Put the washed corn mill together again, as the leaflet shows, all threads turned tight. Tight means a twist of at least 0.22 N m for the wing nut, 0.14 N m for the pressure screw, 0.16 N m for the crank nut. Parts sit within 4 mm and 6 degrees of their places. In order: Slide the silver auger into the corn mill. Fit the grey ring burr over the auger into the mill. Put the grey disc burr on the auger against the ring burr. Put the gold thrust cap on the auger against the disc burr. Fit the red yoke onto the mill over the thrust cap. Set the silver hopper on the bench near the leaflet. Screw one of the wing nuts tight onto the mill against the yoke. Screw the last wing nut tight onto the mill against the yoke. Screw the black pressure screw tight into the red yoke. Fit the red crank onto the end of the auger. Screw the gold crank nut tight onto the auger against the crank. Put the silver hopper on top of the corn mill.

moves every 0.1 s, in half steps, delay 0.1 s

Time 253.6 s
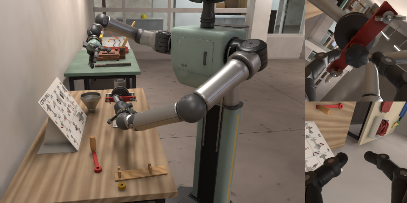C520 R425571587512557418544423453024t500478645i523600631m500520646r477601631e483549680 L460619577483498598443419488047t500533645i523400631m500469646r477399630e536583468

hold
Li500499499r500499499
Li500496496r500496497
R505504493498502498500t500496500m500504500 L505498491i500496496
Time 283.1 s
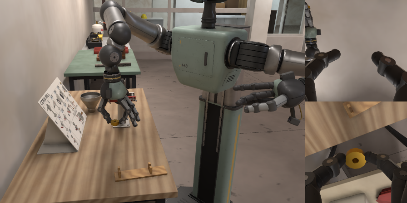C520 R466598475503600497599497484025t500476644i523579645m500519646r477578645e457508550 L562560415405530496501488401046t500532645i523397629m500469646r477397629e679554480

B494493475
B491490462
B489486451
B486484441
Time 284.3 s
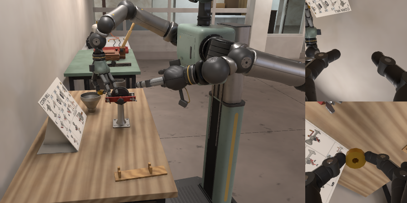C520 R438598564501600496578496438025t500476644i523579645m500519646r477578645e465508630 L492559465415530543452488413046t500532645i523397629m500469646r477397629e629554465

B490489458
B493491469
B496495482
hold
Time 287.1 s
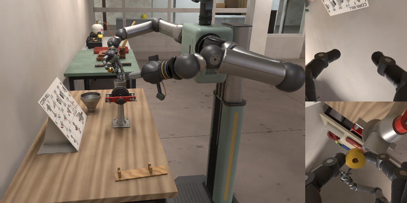C520 R438593637502549413570561536025t500476644i523579645m500519646r477578645e509536731 L480560482421530553442488419046t500532645i523397629m500469646r477397629e613554465

R509528544474474551500
R510528540474476553500
R510532538474478553500
R512534538474480553500
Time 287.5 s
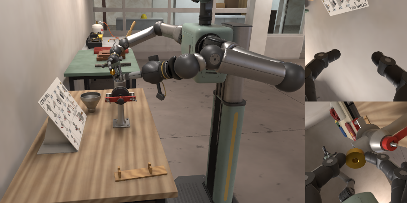C520 R440599646503532405534589531025t500476644i523579645m500519646r477578645e513542734 L480560482421530553442488419046t500532645i523397629m500469646r477397629e613554465

R514538539473482555500
R515542537473482555500
R515544535473484555500
R517550531474484553500
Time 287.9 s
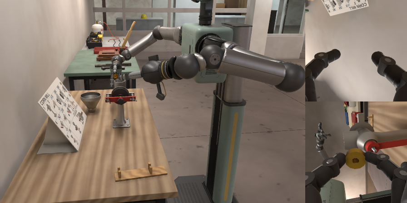C520 R442607654507516401491598515025t500476644i523579645m500519646r477578645e513549734 L480559482421530553442488419046t500532645i523397629m500469646r477397629e613554465

R521550523474486549500
R522548512477490543500
R522534489483494532500
R517520466489496521500
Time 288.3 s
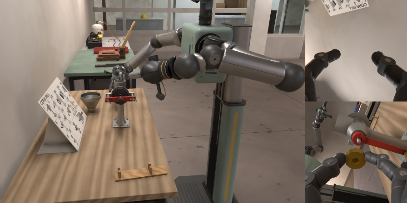C520 R447618658513503401457590497025t500476644i523579645m500519646r477578645e509564730 L480560482421530553442488419046t500532645i523397629m500469646r477397629e613554465

R510506459495498509500
R507500467
R505496481
hold
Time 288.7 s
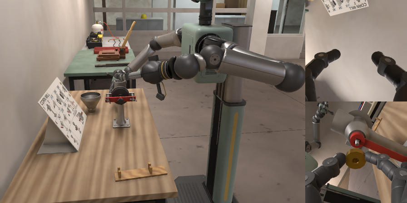C520 R449620651515500401451587493025t500476644i523579645m500519646r477578645e507567728 L480560482421530553442488419046t500532645i523397629m500469646r477397629e613554465

hold
hold
R503500494
R502500486502502500500
R504500476504504501500
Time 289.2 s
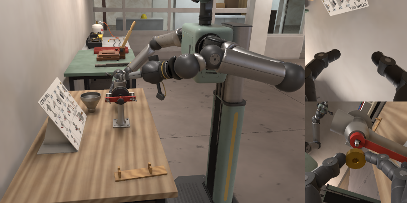C520 R449620650514500401451587493025t500476644i523579645m500519646r477578645e507566728 L480559482420530553442488419046t500532645i523397629m500469646r477397629e613554465

R505500470504506501500
R504500472
R503498478500502500500
R504498484i500499500m500479492
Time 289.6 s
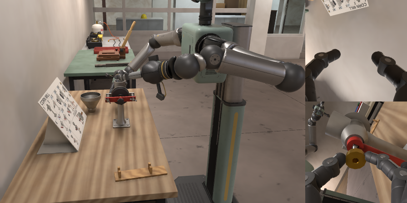C520 R449620644511502401451587496025t500476644i523579645m500519646r477578645e506563728 L480560482420530553442488419046t500532645i523397629m500469646r477397629e613554465

R504498490
R503498496
hold
hold
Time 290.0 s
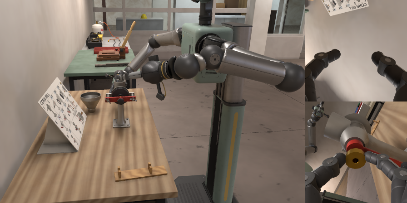C520 R449620642511502401451587496025t500476644i523578645m500519646r477578645e505563727 L480560482421530553442488419046t500532645i523397629m500469646r477397629e613554465

hold
R501498496
R501498492
R504498490
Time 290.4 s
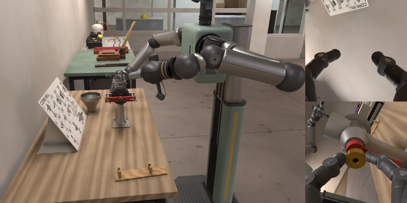C520 R449620641511502401451587496025t500476644i523578645m500519646r477578645e505563727 L480560482420530553442488419046t500532645i523397629m500469646r477397629e613554465

R503500492501500494500
R503502494507500455500
R502502498514500411500
R504504501517500389500
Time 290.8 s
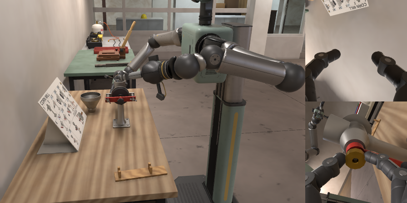C520 R449620640511502401463593498025t500476644i523578645m500519646r477578645e505563727 L480560482420530553442488419046t500532645i523397629m500469646r477397629e613554465

R504504501518500387500
R506502501518500385500
R506502501520500388500
R506502501518498387500
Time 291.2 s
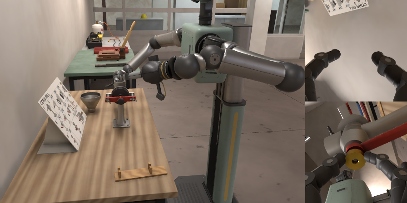C520 R450621640513503401545589509024t500476644i523578645m500518646r477578645e507565728 L480560482421530553442488419046t500532645i523397629m500469646r477397629e613554465

R506500501517500389500
R506500501517500389500
R506498503518500387500
R506496501518500387500
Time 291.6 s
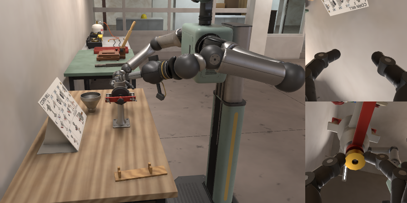C520 R450622640516503401596523516024t500476644i523578645m500518646r477578645e509568728 L480560482421530553442488419046t500532645i523397629m500469646r477397629e613554465

R506496501517500389500
R504496503517498389500
R502494500518498387500
R502494500517500389500
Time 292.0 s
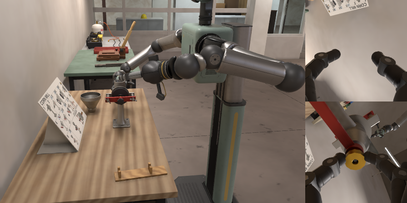C520 R452621640517500401580441514024t500477644i523578645m500518646r477578645e510572728 L480559482420530553442488419046t500532645i523397629m500469646r477397629e613554465

R502496502517500389500
R500496502518500387500
R500496500518500387500e509516497
R500496500518500387500
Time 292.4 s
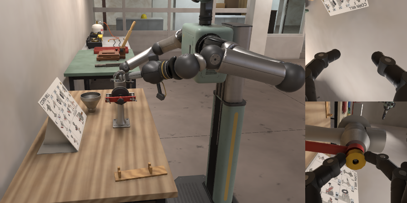C520 R452620640516498401508400503024t500477644i523578645m500519646r477578645e512576727 L480559482420530553442488419046t500532645i523397629m500469646r477397629e613554465

R498496502517500389500
R498498502518500387500
R498498502518500387500
R496500501518500387500
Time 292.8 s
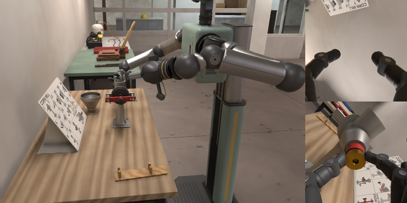C520 R451619640513497401431428493024t500477644i523578645m500519646r477578645e514580727 L480560482420530553442488419046t500532645i523397629m500469646r477397629e613554465

R496502501518500387500
R498502502517500389500
R498502502516500397500
R500502500510500435500
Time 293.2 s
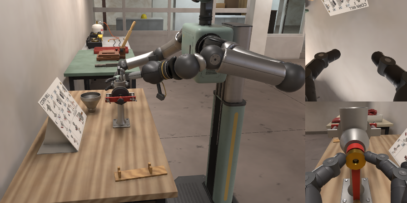C520 R450619639511499401401506489024t500477644i523578645m500519646r477578645e515586724 L480560481420530553442488419046t500532645i523397629m500469646r477397629e613554465

R502502502504500476500
hold
hold
Rt500511496m500484494
R502502502501500506500t500504499m500495498
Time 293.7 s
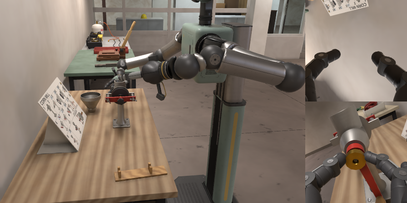C520 R450619639510499401407535490024t500477644i523578645m500519646r477578645e515588723 L480560481420530553442488419046t500532645i523397629m500469646r477397629e613554465

R502502502500500514500t500499500m500501500
R502502502496500528500
R504502501490500563500t500499500e498480512
R504500501485500599500m500501500
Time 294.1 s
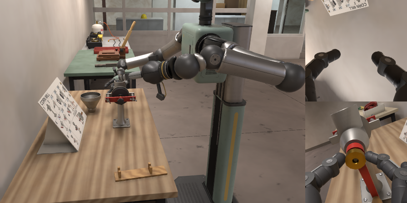C520 R450619640510499401404526490028t500475645i523578645m500520647r477578645e515588723 L480560482420530553442488419046t500532645i523397629m500469646r477397629e613554465

R504500501482500615500t500498500m500502500
R506500501482500619500t500493500i500508496m500509500r500508496
R504502501482500619500t500491500i500514492r500514492
R502502502482500617500t500494500i500514492r500517489
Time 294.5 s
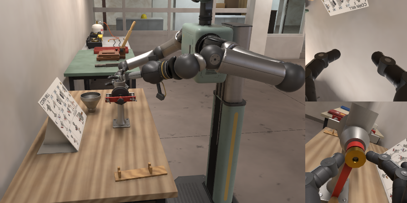C520 R451620640512497401415448491033t500473645i523579644m500523647r477579645e514582726 L480560482420530553442488419046t500532645i523397629m500469646r477397629e613554465

R502500502482500617500t500498500i500513491r500513491
R502500500482502615500t500501500i500510493r500511492
R502500500482502615500i500508494r500509494
R502500500482500617500r500505496
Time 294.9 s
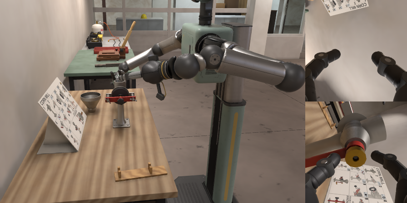C520 R451620640515497401486401501045t500467645i523595635m500530647r477596634e512577727 L480560482420530553442488419046t500532645i523397629m500469646r477397629e613554465

R502498500482500615500i500504497r500503497
R502500500482500615500i500503498
R502500502482500617500i500503498r500502499
R502498502482502615500
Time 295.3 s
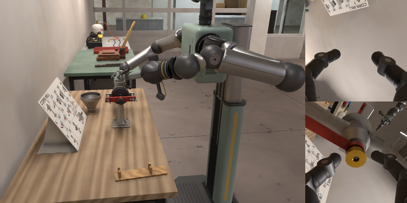C520 R451620640517499401567427512044t500468645i523601630m500530647r477601630e510572728 L480560482420530553442488419046t500532645i523397629m500469646r477397629e613554465

R502498500482502615500
R502500500482500615500
R502500500482500617500
R502498500482502615500
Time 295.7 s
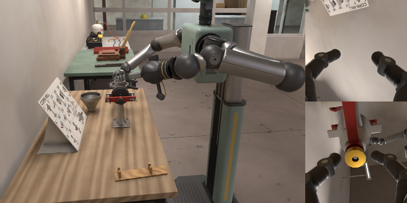C520 R451621640517502401598506517044t500468645i523603629m500530647r477603629e509568728 L480559482420530553442488419046t500532645i523397629m500469646r477397629e613554465

R502498502482502615500
R500498502482500617500
R500498500482500617500
R502500500482500617500t500501500m500498500e486486496
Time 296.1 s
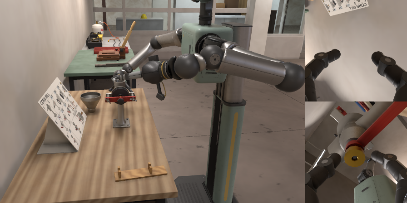C520 R450621640514504401558581511044t500468645i523603629m500530647r477603629e508565729 L480559482420530553442488419046t500532645i523397629m500469646r477397629e613554465

R502500502482500615500t500505500m500495500
R502498502484500605500
R502498500490500563500t500505500m500495500
Rt500505500m500495500
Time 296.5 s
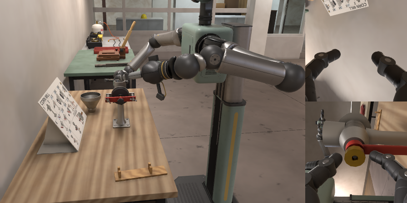C520 R450621640512503401476597500038t500471645i523603629m500527647r477603629e506563728 L480560482420530553442488419046t500532645i523397629m500469646r477397629e613554465

R502500500501500492500t500505500m500495500
R502500500504500472500t500505500m500494500
R502500500510500437500t500499500m500495500
R502500500515500403500t500501500m500499500
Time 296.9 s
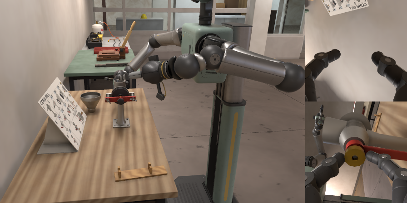C520 R450620640512503401476597500029t500475645i523603629m500521647r477603629e506563728 L480559482421530553442488419046t500532645i523397629m500469646r477397629e613554465

R502500498518500387500t500507498i500499501m500491497r500499501
R502498498518500385500t500514496i500496504m500483493r500496504
R502498500518500385500t500517494i500492506m500478490r500494505
R502498500518500383500i500493506m500479491r500493506
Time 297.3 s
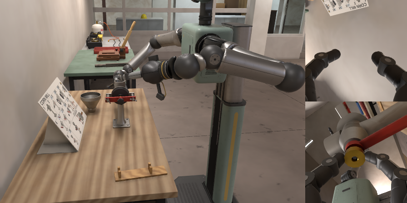C520 R450621640514503401552585510026t500475645i523602630m500519646r477602630e507565729 L480560482421530553442488419046t500532645i523397629m500469646r477397629e613554465

R502498500518500383500t500516495i500494505m500478491r500494505
R502498502518500383500i500493505r500494505
R502500500518500383500r500493505
R502500500518500383500
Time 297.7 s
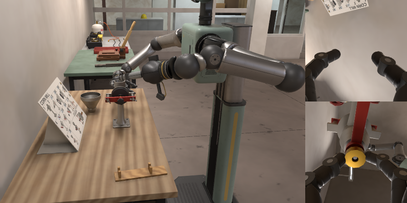C520 R451620639516502401598513516025t500476645i523594637m500519646r477594636e509568729 L480560482421530553442488419046t500532645i523397629m500469646r477397629e613554465

R502498500518498383500i500495503
R502500500518498383500t500515495i500494503r500497502
R502500500518500385500
R502500500518500385500i500495503r500497502
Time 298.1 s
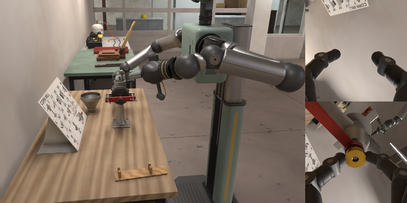C520 R451620639517499401571431513025t500477645i523587641m500519646r477589640e510572728 L480560482420530553442488419046t500532645i523397629m500469646r477397629e613554465

R502500500518500383500i500495502
R500500500518500385500e505516497
R500500500518500383500
R500500502518500385500t500514495i500498501r500501499
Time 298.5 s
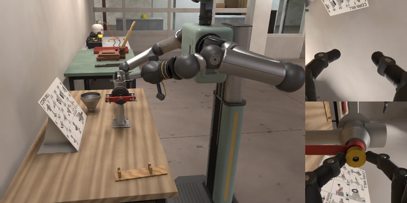C520 R451620639515498401492400501025t500477645i523580644m500520647r477587642e512577727 L480560482421530553442488419046t500532645i523397629m500469646r477397629e613554465

R502500502518500385500
R502500500518500383500r500500499
R500500500518500383500r500498501
R500500502516500385500r500496502
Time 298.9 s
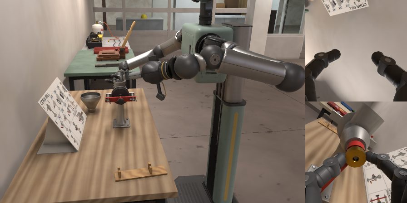C520 R450620639512498401418443491025t500477645i523578645m500520646r477587641e514582726 L480560481420530553442488419046t500532645i523397629m500469646r477397629e613554465

R500500502516500383500r500494503
R502500502517500391500
R502500502510500433500
R502500502504500476500r500497501
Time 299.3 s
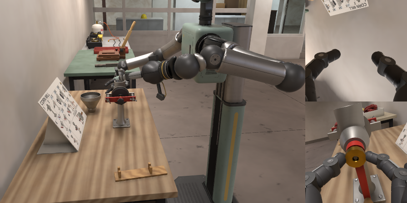C520 R450620639510499401404525490025t500477645i523578645m500520646r477581644e515587723 L480560481420530553442488419046t500532645i523397629m500469646r477397629e613554465

hold
hold
R502500500499500504500t500511497m500482494
R502500500499500506500t500504499m500494498
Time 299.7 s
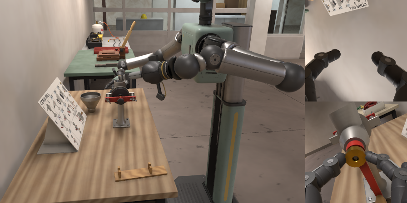C520 R450620639510500401407535491025t500477645i523578645m500520647r477578645e515588723 L480560481421530553442488419046t500532645i523397629m500469646r477397629e613554465

R502500502498500514500t500499500m500501500r500501500
R502500500496500528500
R502500500490500563500t500499500
R502498500485500599500m500501500
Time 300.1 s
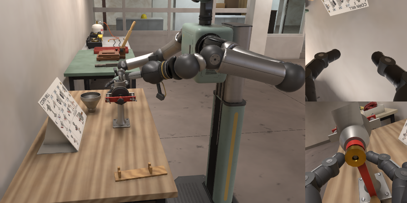C520 R450621639510499401402520490029t500475645i523578645m500522647r477579645e515588723 L480560482421530553442488419046t500532645i523397629m500469646r477397629e613554465

R502496502482500615500t500497500m500502500
R502496500482500617500t500493500i500508496m500508500r500507496e490468513
R502498500482500617500i500515491r500514492
R504498501482500617500t500496500i500516490m500505500r500515491
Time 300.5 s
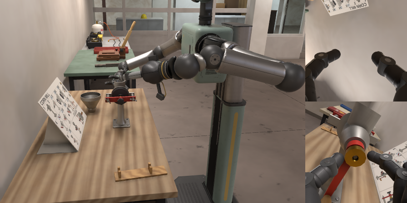C520 R450620639512497401421439492037t500471645i523581644m500526647r477582643e514582726 L480560482420530553442488419046t500532645i523397629m500469646r477397629e613554465

R502500502482500615500t500499500i500515490r500514490
R502500502482500617500i500512492r500511492
R502500502482502617500i500508494r500508494
R504498501482502617500r500505496
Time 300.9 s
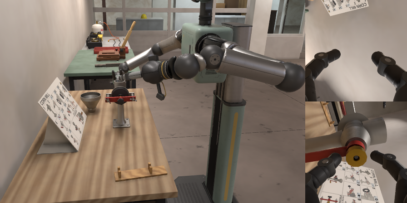C520 R450620640516497401497400502042t500469645i523599632m500529647r477599632e512577727 L480560482420530553442488419046t500532645i523397629m500469646r477397629e613554465

R504498501484500617500i500502498
R502498500484500615500
R500500500482500615500r500501499
R502500500482500617500r500502498
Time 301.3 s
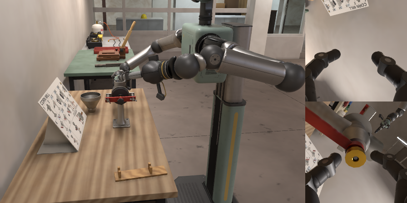C520 R451620640517500401574434513042t500469645i523602629m500529647r477601631e510572728 L480560482420530553442488419046t500532645i523397629m500469646r477397629e613554465

R502500500482500617500
R502500502482500617500
R502498500482500617500
R502498500482500615500
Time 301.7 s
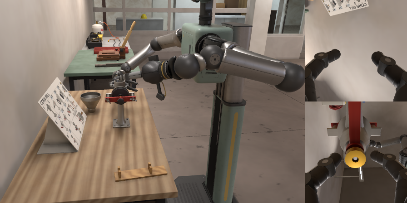C520 R451621640516503401597517517042t500469645i523602629m500529647r477601631e509568728 L480560482420530553442488419046t500532645i523397629m500469646r477397629e613554465

R502498502482500617500
R500500502482500615500
R502500500480500614500
R502498500480500616500t500502500m500497500r500502498e489492494
